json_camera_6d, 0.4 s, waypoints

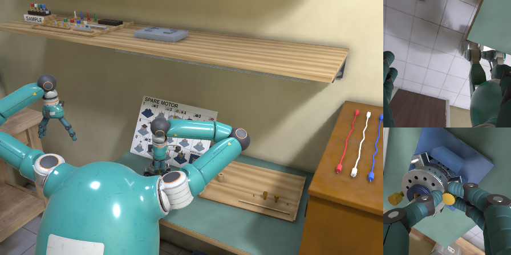R -134 165 1484, -7 71 70, 6 70 -71, 7, tips 0 -13 145, 12 9 145, -12 13 147. L -563 34 1497, 0 89 46, 98 10 -20, 126, tips 0 75 145, 12 -74 147, -12 -74 147. Camera 1815, 0 -89 -46
{"right": {"position": [-0.134, 0.165, 1.484], "rotation": [0.995, 0.005, 0.095, 0.064, 0.705, -0.707], "gripper": 0.007, "thumb": [0.000, -0.013, 0.145], "index": [0.012, 0.009, 0.145], "middle": [-0.012, 0.013, 0.147]}, "left": {"position": [-0.563, 0.034, 1.497], "rotation": [0.221, -0.451, 0.865, 0.975, 0.101, -0.197], "gripper": 0.126, "thumb": [0.000, 0.075, 0.145], "index": [0.012, -0.074, 0.147], "middle": [-0.012, -0.074, 0.147]}}

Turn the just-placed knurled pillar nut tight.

{"right": {"position": [-0.134, 0.165, 1.485], "rotation": [0.653, 0.569, -0.500, -0.754, 0.422, -0.503], "gripper": 0.000, "thumb": [0.000, -0.003, 0.141], "index": [0.012, 0.006, 0.145], "middle": [-0.012, 0.002, 0.143]}, "left": {"position": [-0.563, 0.034, 1.497], "rotation": [0.222, -0.451, 0.864, 0.975, 0.101, -0.198], "gripper": 0.126, "thumb": [0.000, 0.075, 0.145], "index": [0.012, -0.074, 0.147], "middle": [-0.012, -0.074, 0.147]}}
